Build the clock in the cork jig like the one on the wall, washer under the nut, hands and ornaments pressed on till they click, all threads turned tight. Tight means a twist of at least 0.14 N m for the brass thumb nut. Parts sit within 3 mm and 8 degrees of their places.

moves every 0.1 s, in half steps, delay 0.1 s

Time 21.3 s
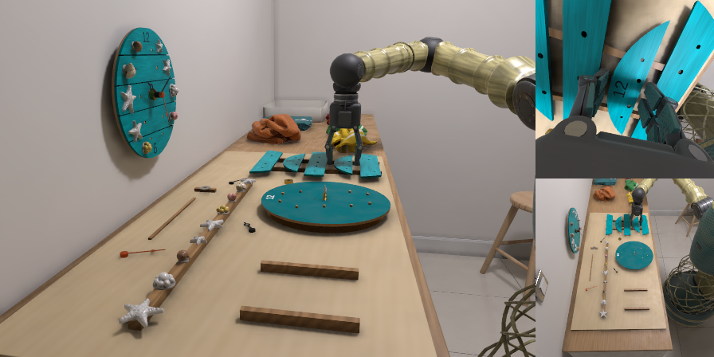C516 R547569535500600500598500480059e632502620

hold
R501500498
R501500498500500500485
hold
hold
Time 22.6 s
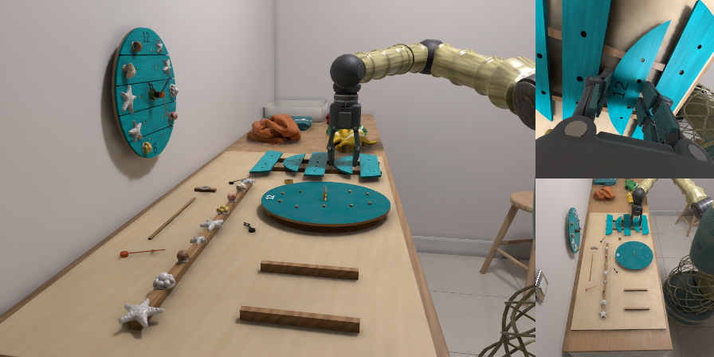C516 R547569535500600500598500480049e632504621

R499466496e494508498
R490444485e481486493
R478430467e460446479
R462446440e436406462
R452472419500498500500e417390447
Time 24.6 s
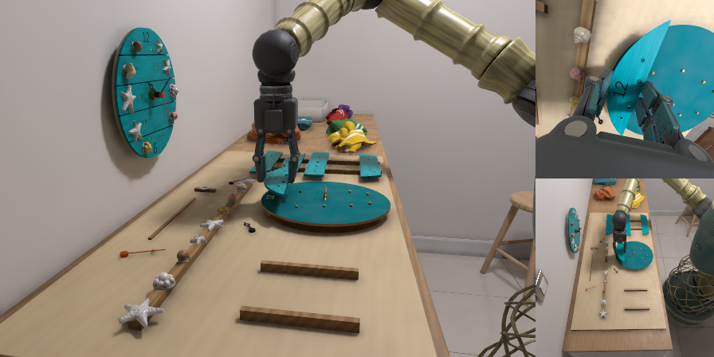C516 R499559459501600500599499485049e563458554

R497518497
R500508500
hold
hold
hold
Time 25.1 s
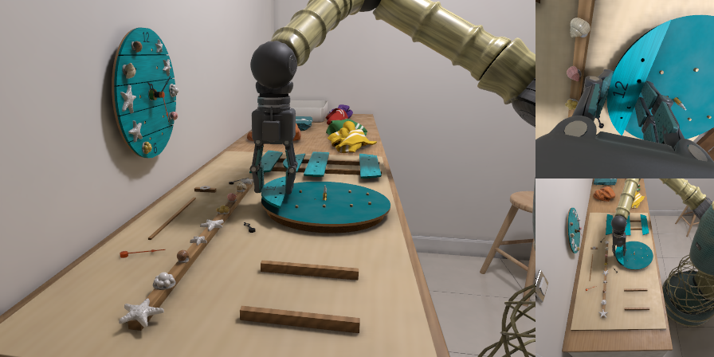C516 R498563459500600499599500485049e560460552

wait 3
R499508502
R499516502
R499518502
R500512500
R500508500
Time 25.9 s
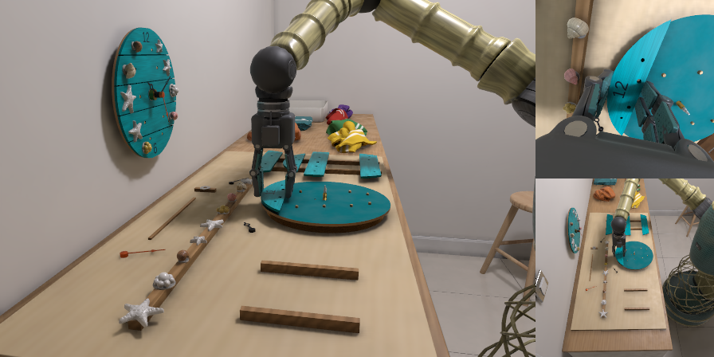C516 R498566459500600500599500485049e560461552

R501506498
hold
hold
hold
R502500501500500500510
R502500501500500500509
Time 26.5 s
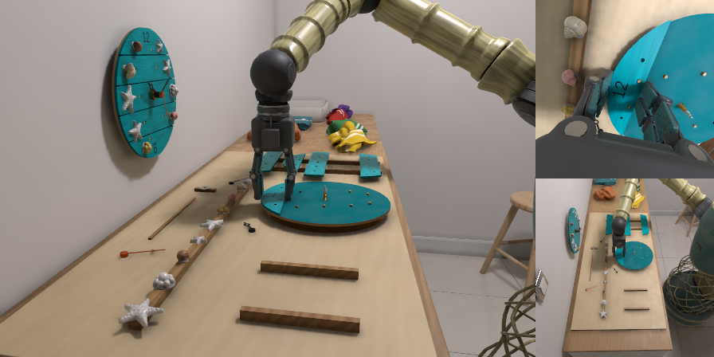C516 R498567459500600499599500485049e559461552

hold
hold
R501496498
R500482500e502500507
R503468505
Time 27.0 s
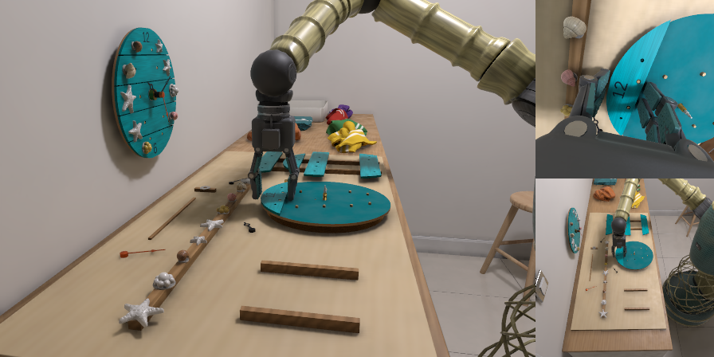C516 R498567459500600499599500485058e560461552

R513456530
R524452558
R533464584e558498578
R540486598501502498500e561512589
R541500602e565518590
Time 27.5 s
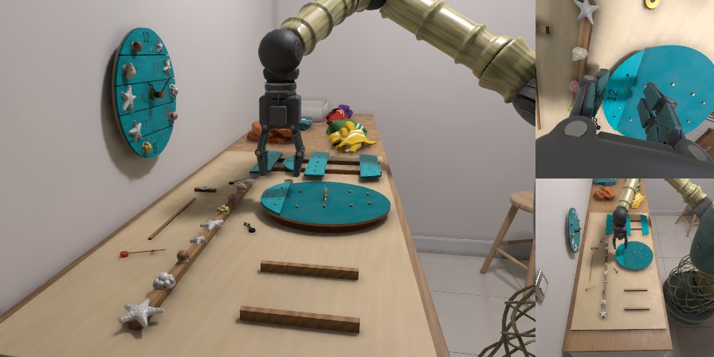C516 R502557468500600499599500485058e569459564

R541500602e570520587
R543500603500502500500e574526586
R543500603e577532585
R541502602e578538581
R541502602502502499500e581544578
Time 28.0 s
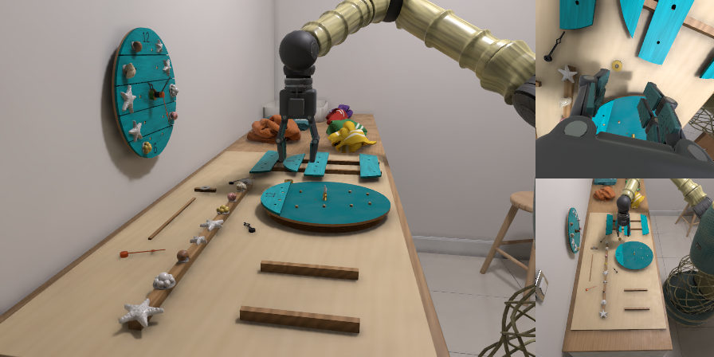C516 R514557498499600499599500483058e589466588

R543500603e584550574
R543500601e585558570
R541502602502502499500e585568568
R540508598
R531518577
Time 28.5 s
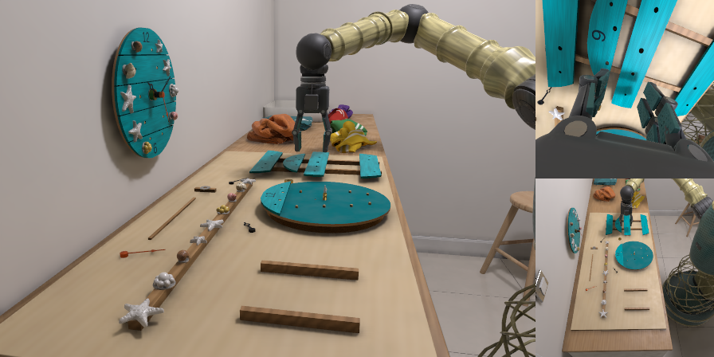C516 R525557526500600499598500481058e612481608

R521528551
R510524525
R502514507
hold
R501502498
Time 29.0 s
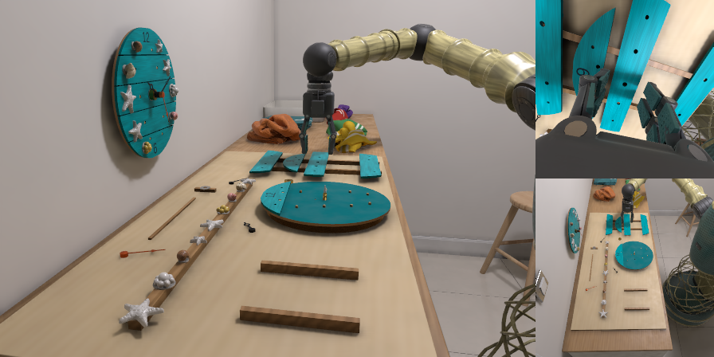C516 R530562539500600500598500481058e622493616

hold
hold
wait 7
R501508498
R501520496
R499528498
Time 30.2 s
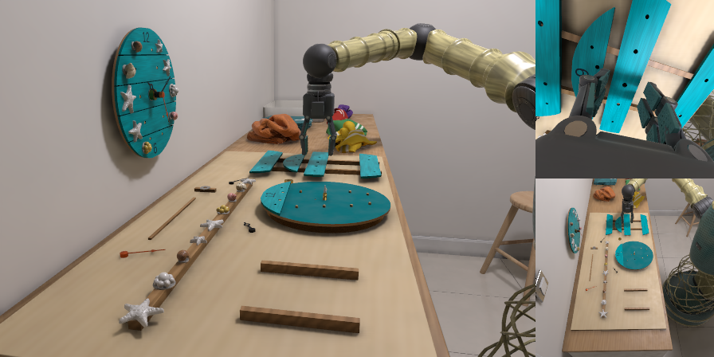C516 R530563539500600500598500481058e621492616

R499530498500502500500
R501520498
R501510498
hold
R500500500
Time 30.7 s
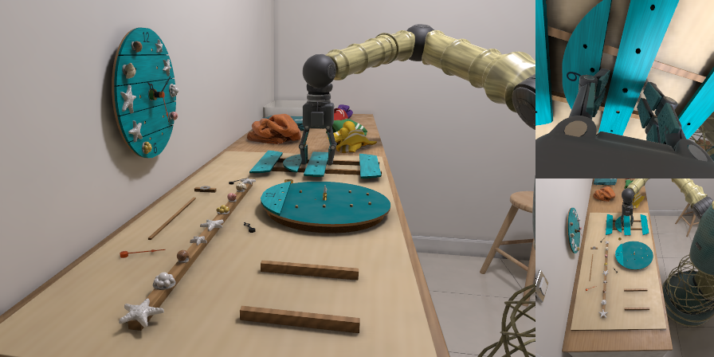C516 R529569538500600500598500480058e620493615

R500500500500500500486
hold
hold
hold
hold
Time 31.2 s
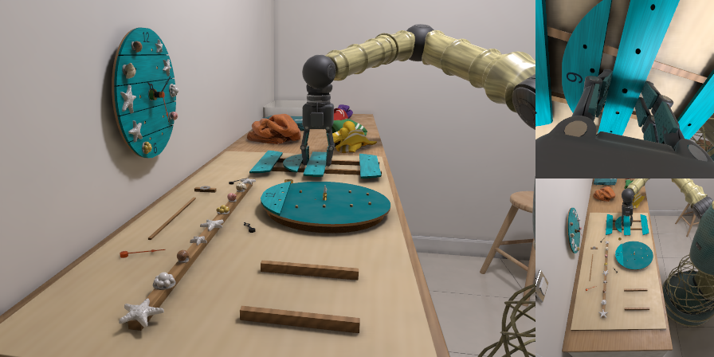C516 R529569538500600500598500480049e620493615

R501498498500500500494
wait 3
R500484500
R501464496e502494499
R501438482e494478490
R498426460e484456481
R495444428502498499500e458432464
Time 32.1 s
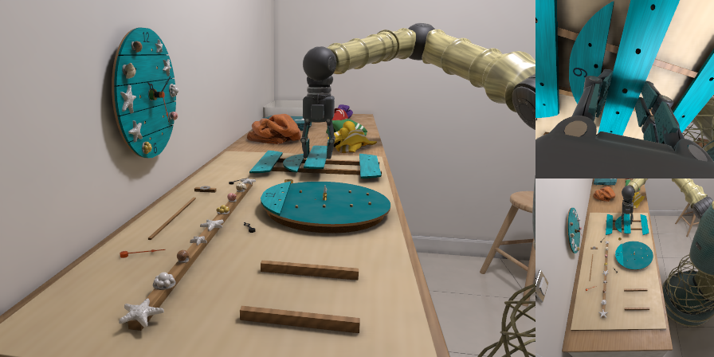C516 R529562537500600500598500480049e620491615

R494470401
R493490388500498500500
R493496388498498501500e431436440
R493500388e426446435
R493502388498498501500e427448431
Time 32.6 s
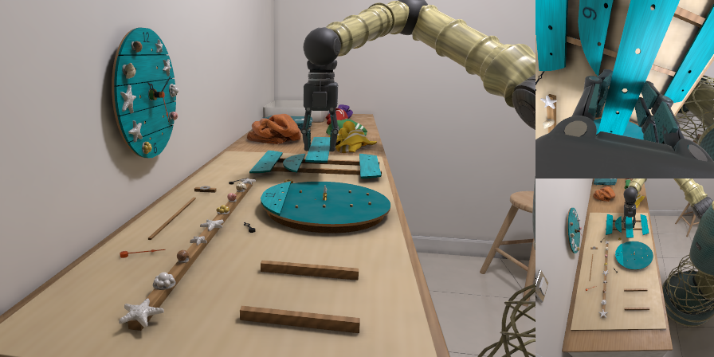C516 R528554512500600501598500482049e605471601

R493500386e429450425
R493498386498498501500e430456421
R491500386498498501500e431460417
R491502388498498501500e434464414
R491500388e439468411
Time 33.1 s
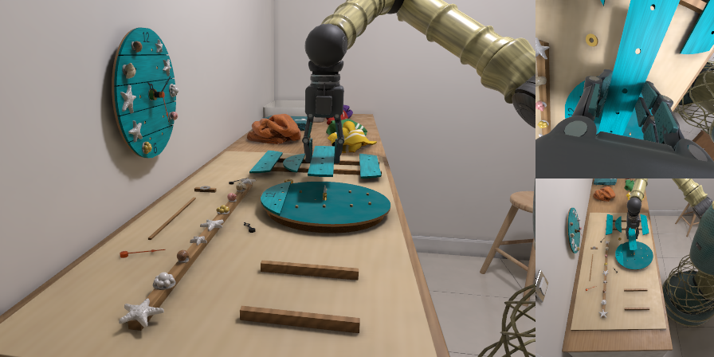C516 R526554482500600501599501483049e585458579

R492502392498498501500e443474412
R493508411e451484427
R495514434e461494444
R497516464
R499512487
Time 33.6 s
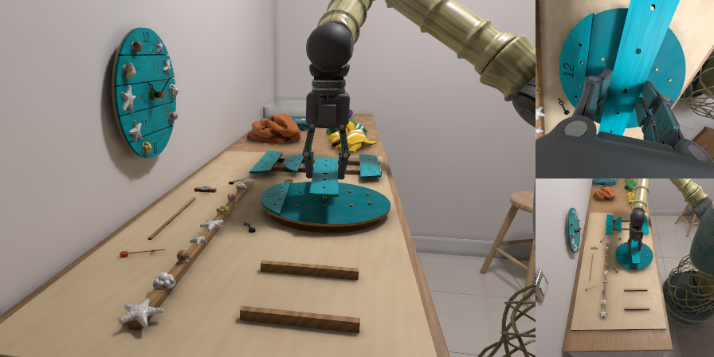C516 R524556456499600500599501485049e571451558

R500506500
hold
hold
hold
hold
hold
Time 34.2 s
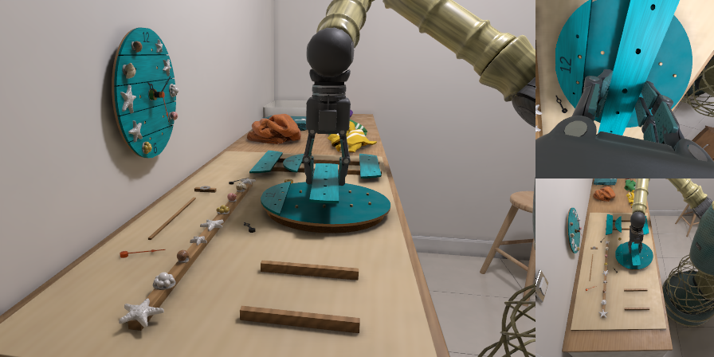C516 R524558455499600500599501485049e569452556

hold
R501512498
R499524498
R498532499
R500532500
R502526501e488512499
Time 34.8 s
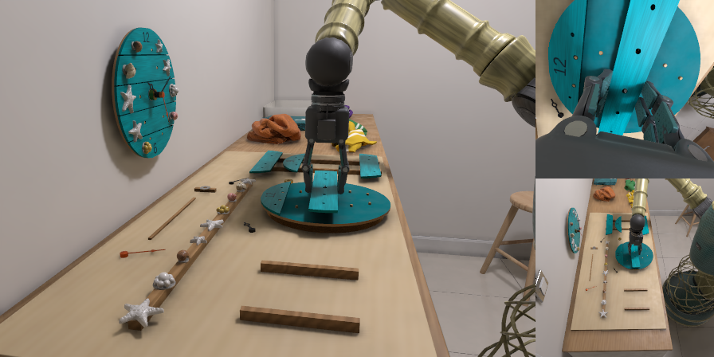C516 R524563455499600500599501485049e568453555

R502520501e490512499
R500514500
R500508500
R500504500
hold
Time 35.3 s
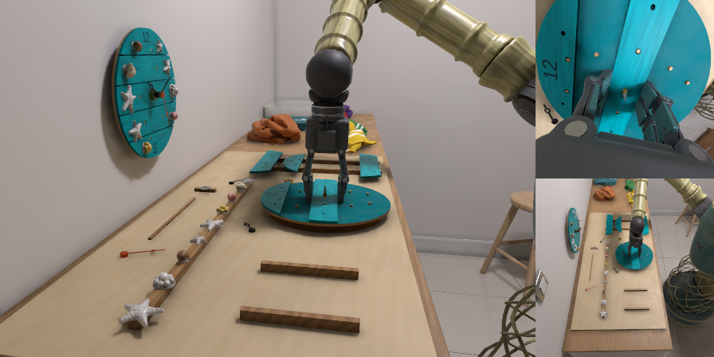C516 R524567455499600500599501485049e565455555

hold
R501500498500500500510
R501500498500500500509
hold
hold
R500492500
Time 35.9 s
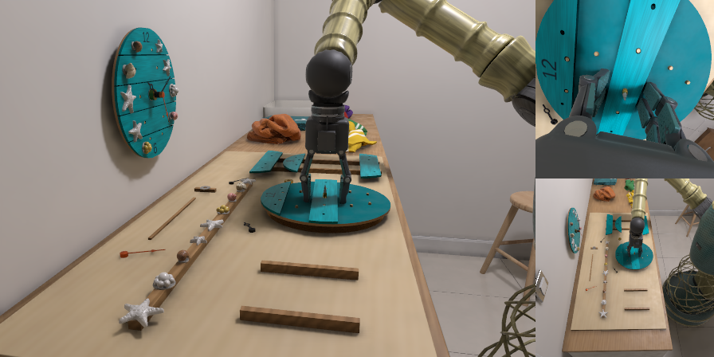C516 R524567455499600500599501485058e565455554

R500476500
R498460514500510500500
R496448536500528500500e541482534
R493456558500546500500e548484544
R491474572500560500500e548486544
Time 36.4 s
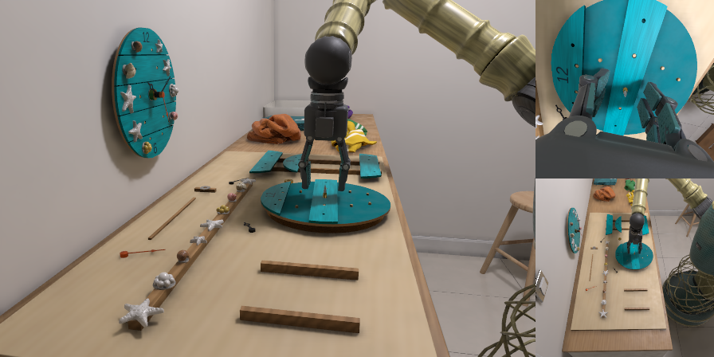C516 R523560458499600500597501475058e570452558

R490492574502568501500e545486539
R491498572502574499500e543486534
R491500570501578498500e540486527
R490500570500580500500e541484524
R492500568502580501500e538482519
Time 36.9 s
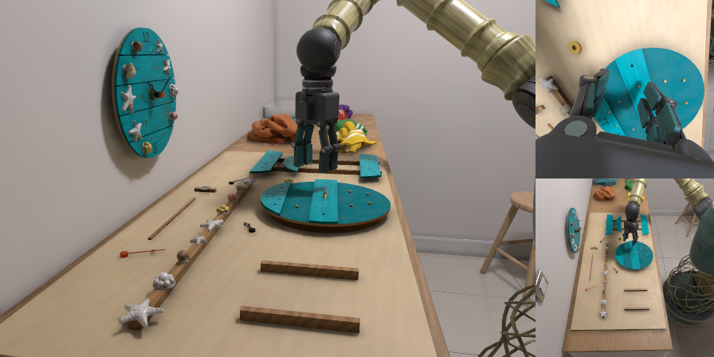C516 R521557478499600500563500422058e583449569

R493498564502580499500e537482516
R491498564502582499500e534480511
R491500564502584501500e535480507
R492500562500584500500e534478505
R494500562500582500500e532478503
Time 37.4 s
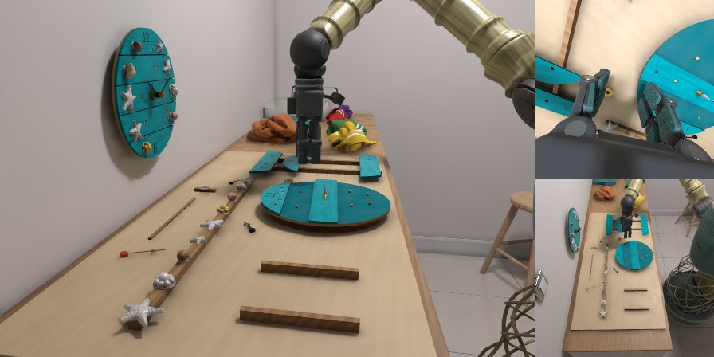C516 R518557496500600500491500400058e593444574

R491498564502582501500e531476500
R491498564502582499500e528476495
R491498566501582498500e527476493
R492500566500580500500e527478493
R492500568502578501500e525478492
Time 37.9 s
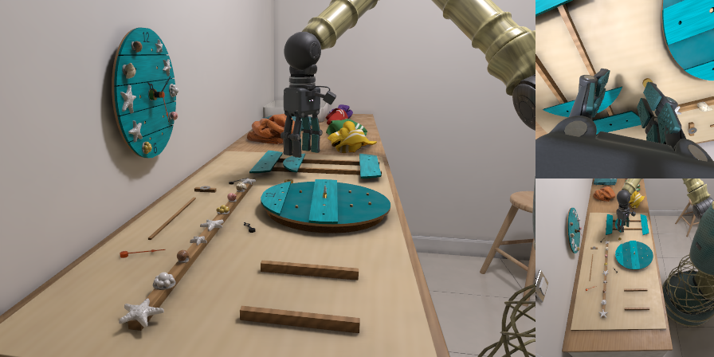C516 R516557514500600500424500435058e601439574

R491500572502578501500e522478489
R490500574502574501500e519480491
R489502578502568501500e515484492
R491512570500556500500e506492493
R494526552501540498500e495500497
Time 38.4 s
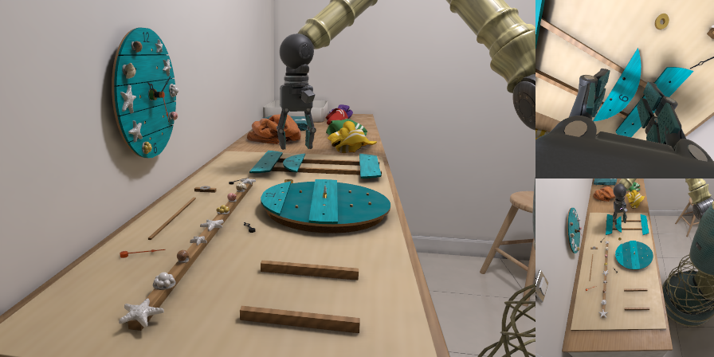C516 R513557534500600500400500499058e607434573

R496528532502522499500e488504497
R499520512502508501500
R500508500
R501502498
R501500498500500500500
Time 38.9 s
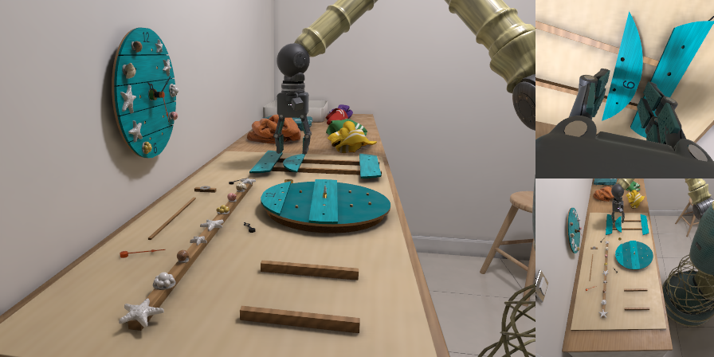C516 R512562542500600500402500519058e606435572

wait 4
R500500500
hold
hold
hold
R501510498
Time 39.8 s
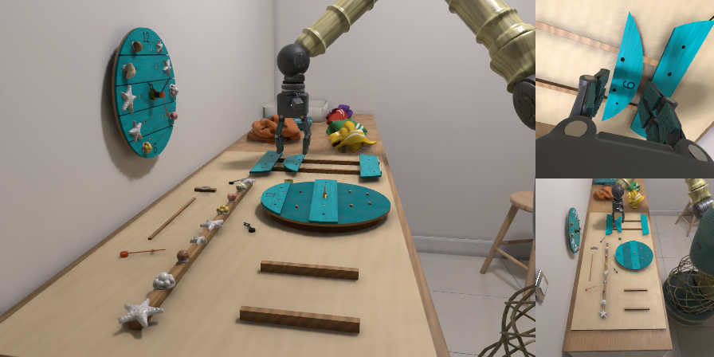C516 R512562542500600500402500519058e606435572

R501520496502500501500
R501528496
R501528498
R500520500e489510503
R500510500
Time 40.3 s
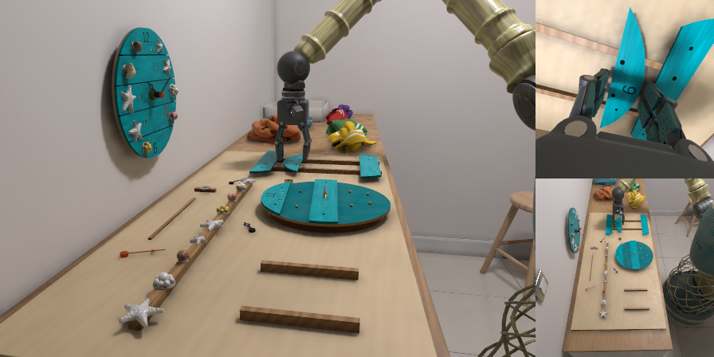C516 R512568541500600501402500519058e602435571

hold
R501500498
R501500498500500500486
hold
hold
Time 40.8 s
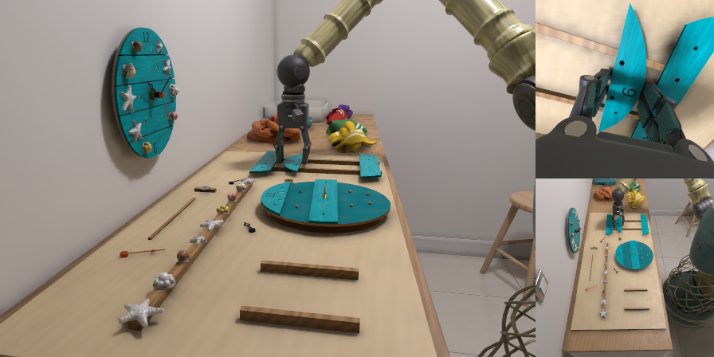C516 R512569541500600501402500519052e602436571

hold
hold
R501498498500500500494
hold
hold
R500500500
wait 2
R501484498
R501464496500498500500
R507442483500488500500e532484504
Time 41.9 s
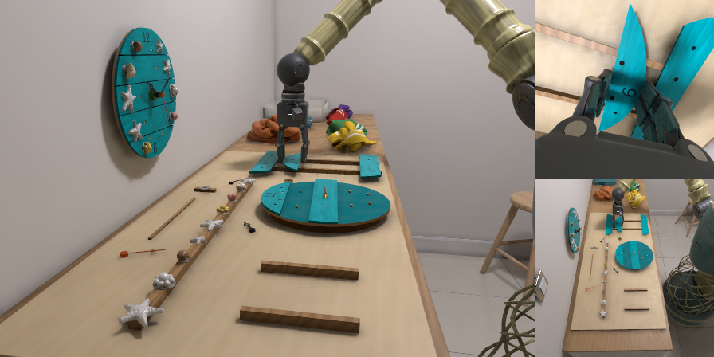C516 R512567541500600500402500519049e602436571

R513432468500474500500e539484508
R523446446500458500500e531490508
R529470429500446500500e514500508
R531490421500436500500e501508511
R529498423500430500500e494514513
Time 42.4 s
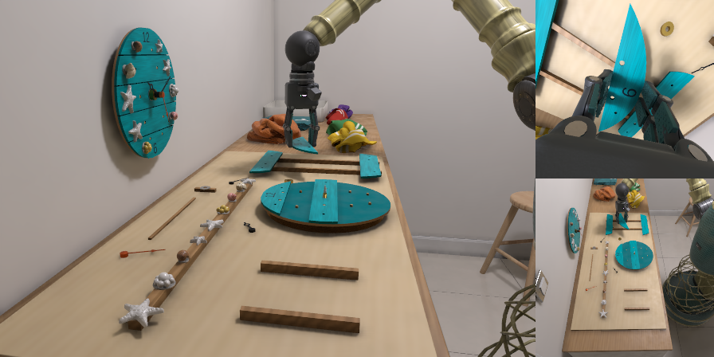C516 R518555528499600501401499484049e610433572

R530500427498428499500e490520516
R529500429499428498500e488522515
R529500431499426498500e484522514
R527500431498424499500e480522511
R526500433498422499500e479520509
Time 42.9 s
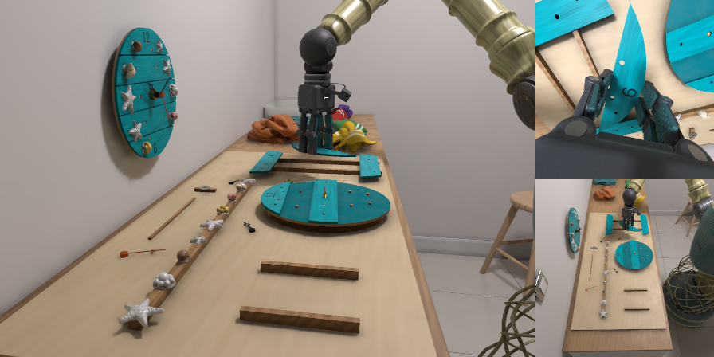C516 R526555509500600501434501425049e607437575

R526498433498422499500e476520506
R528500435500422500500e472518503
R528500435500422500500e469516498
R528500435498422499500e469516494
R526500434498422499500e467516491
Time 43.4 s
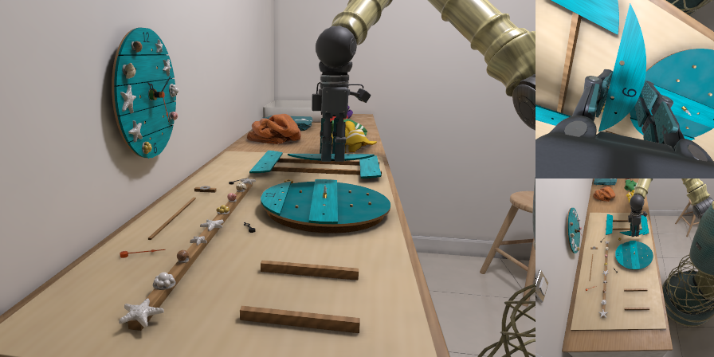C516 R533555491499600501501501400049e600441575

R526500433498422499500e464514486
R527500431500424500500e462512481
R529500431500424500500e461510477
R529500429498426499500e460508473
R530500427498428499500e459506468
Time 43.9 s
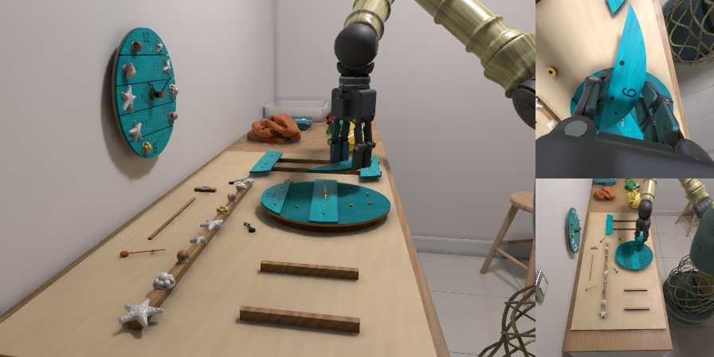C516 R540555473499600501567501426049e590444570

R530500425500432500500e455504461
R531506423500436500500e453504452
R530516425498442499500e450506447
R523532446498456499500e456512457
R513540468498472499500e462516471
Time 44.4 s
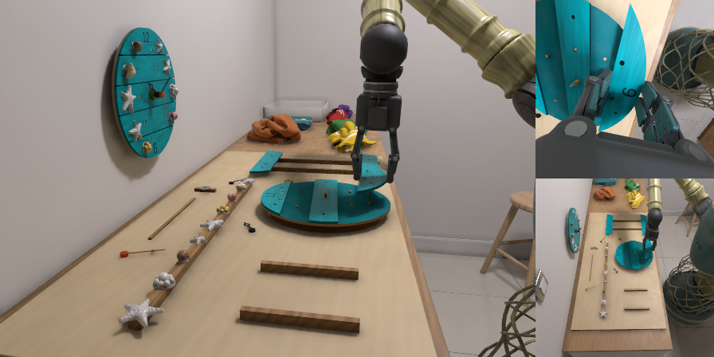C516 R549557453499600501597501476049e578444558

R506532487498488499500
R501518496
R500508500
hold
hold
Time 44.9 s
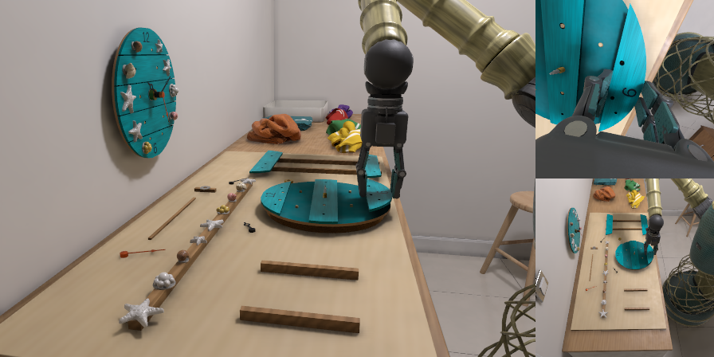C516 R550563451499600500599501485049e572447554

hold
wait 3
R500508500
R500516500
R500518500
R501512498
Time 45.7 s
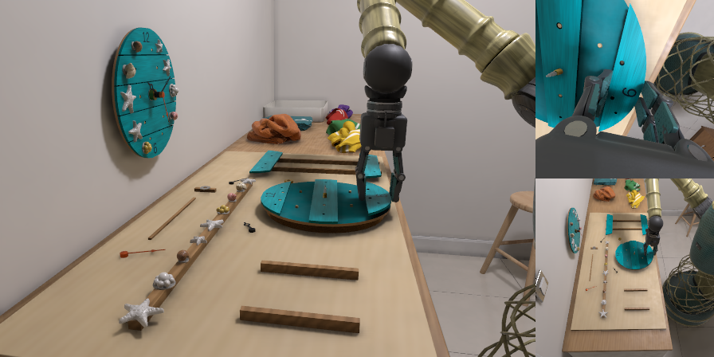C516 R549566451499600500599501484049e571447553

R501508498
R500506500
hold
hold
R500502500500500500510
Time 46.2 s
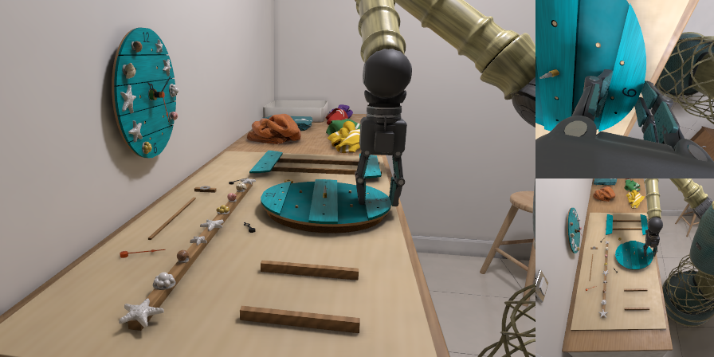C516 R549567451499600500599501484049e570448552

R500502500500500500509
hold
hold
R500490500
R500476500
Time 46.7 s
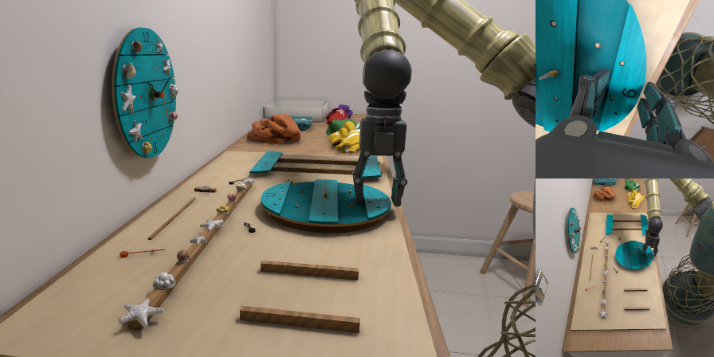C516 R549568451499600500599501484058e570448552

R492460514e525496530
R479446538e539504556
R464454565e544516574
R453476583e541528579
R446496591e537538578
